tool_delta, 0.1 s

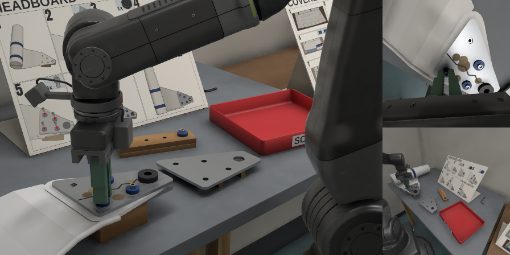R -125 456 804, 0 100 0, 12 0 99, 8. Base. Camera 530, 0 40 92, 100 -1 0

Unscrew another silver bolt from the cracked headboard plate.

R500500498500500500492 B500500500
